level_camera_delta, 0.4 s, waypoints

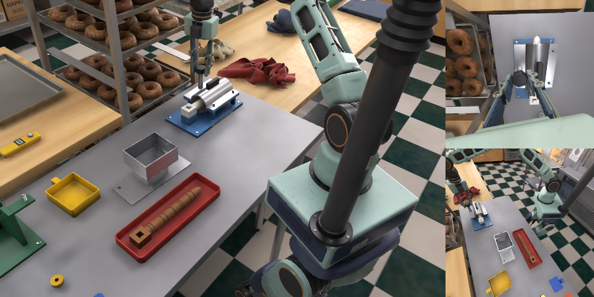R -42 676 1181, 0 100 0, 92 0 -40, 36. Base. Camera 822, 3 66 75, 100 -5 0

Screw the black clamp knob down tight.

R500502500500605499489 B500500500
